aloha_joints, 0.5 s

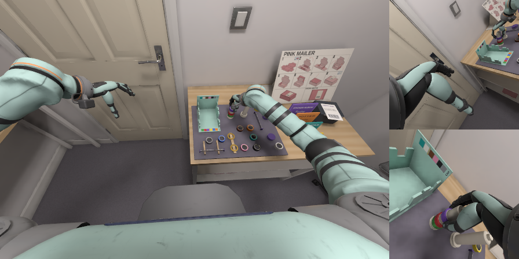R joints 37 42 -35 87 54 -71 53, 569 -249 887, 1 1 -100, 100 8 1, 30, tips 12 18 105, 20 60 105, 6 61 105. L joints 36 77 -22 130 91 -74 61, 424 220 1098, 3 -19 -98, -93 36 -10, 81, tips 13 10 103, 18 -89 104, 3 -90 105. Torso joints 318. Base. Camera 94 -4 1433, 53 -3 -84, -6 -100 0
[0.632, 1.346, -0.392, 2.274, 1.596, -1.289, 1.071, 1.00, 0.013, 0.010, 0.103, 0.018, -0.089, 0.104, 0.003, -0.090, 0.105, 0.649, 0.741, -0.606, 1.514, 0.945, -1.240, 0.923, 0.38, 0.012, 0.018, 0.105, 0.020, 0.060, 0.105, 0.006, 0.061, 0.105, 0.318, 0.000, 0.000, 0.000]

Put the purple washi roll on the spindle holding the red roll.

[0.632, 1.346, -0.392, 2.274, 1.596, -1.289, 1.070, 1.00, 0.013, 0.010, 0.103, 0.018, -0.089, 0.104, 0.003, -0.090, 0.105, 0.634, 0.724, -0.616, 1.483, 0.909, -1.194, 0.905, 0.20, 0.013, 0.030, 0.103, 0.019, 0.055, 0.104, 0.006, 0.055, 0.103, 0.318, 0.000, 0.000, 0.000]
